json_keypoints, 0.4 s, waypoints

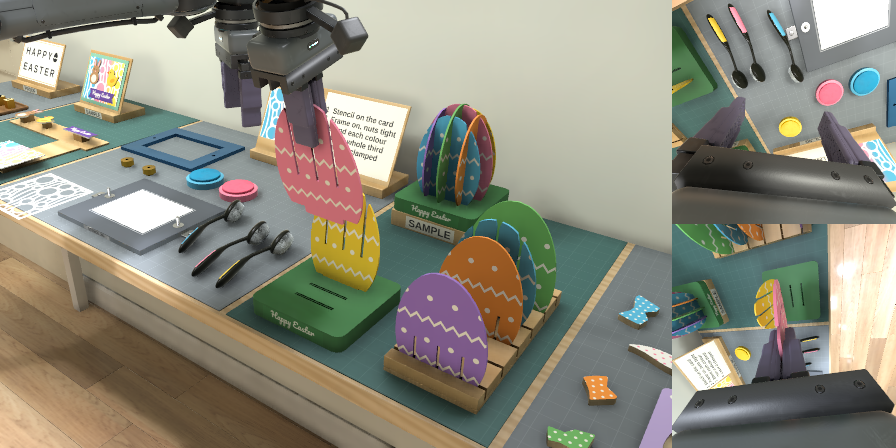R 258 12 259, 21 12 -97, -84 -48 -24, 6. L 254 299 205, 0 0 -100, 0 100 0, 94. Base. Camera 14 -620 491, 36 81 -46, 92 -39 1
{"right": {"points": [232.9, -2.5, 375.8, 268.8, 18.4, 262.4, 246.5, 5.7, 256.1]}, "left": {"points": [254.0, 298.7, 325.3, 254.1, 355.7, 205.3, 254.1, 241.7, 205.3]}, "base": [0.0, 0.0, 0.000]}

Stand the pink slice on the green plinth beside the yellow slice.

{"right": {"points": [203.9, -19.4, 277.0, 250.2, 7.2, 169.1, 234.0, -2.0, 161.7]}, "left": {"points": [253.9, 298.7, 323.9, 253.9, 355.7, 203.9, 253.9, 241.7, 203.9]}}
